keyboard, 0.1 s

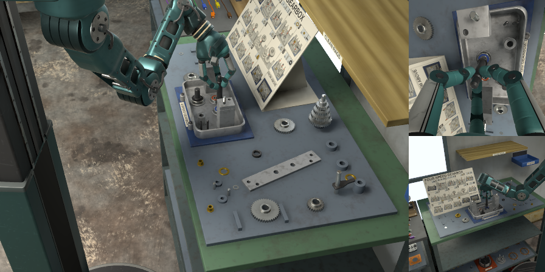R 35 946 1295, 20 98 -9, -89 22 40, 10, tips 0 -12 151, 11 7 152, -13 7 151. Base. Camera 1941, -1 66 75, 100 1 0

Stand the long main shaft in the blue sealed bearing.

> f2 s1 z22
